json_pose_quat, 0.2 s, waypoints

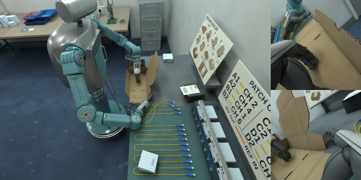R 412 -223 826, -37 88 -28, 92 39 0, 96, tips 14 -36 107, 27 143 97, 4 141 112. L 401 -2 817, 8 0 -100, -9 100 -1, 58, tips 14 -12 124, 21 -88 125, 4 -81 125. Base. Camera 456 -878 1621, -7 68 -73, 100 2 -7
{"right": {"position": [0.412, -0.223, 0.826], "rotation": [0.499, -0.441, -0.667, -0.333], "gripper": 0.096, "thumb": [0.014, -0.036, 0.107], "index": [0.027, 0.143, 0.097], "middle": [0.004, 0.141, 0.112]}, "left": {"position": [0.401, -0.002, 0.817], "rotation": [0.038, -0.044, 0.998, -0.001], "gripper": 0.058, "thumb": [0.014, -0.012, 0.124], "index": [0.021, -0.088, 0.125], "middle": [0.004, -0.081, 0.125]}, "base": [0.000, 0.000, 0.000]}

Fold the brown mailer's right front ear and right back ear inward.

{"right": {"position": [0.409, -0.199, 0.822], "rotation": [0.499, -0.451, -0.653, -0.348], "index": [0.026, 0.143, 0.097], "middle": [0.004, 0.145, 0.110]}, "left": {"position": [0.401, 0.000, 0.806], "rotation": [0.036, -0.044, 0.998, 0.002], "gripper": 0.043, "thumb": [0.015, -0.013, 0.124], "index": [0.021, -0.083, 0.125], "middle": [0.004, -0.082, 0.125]}}
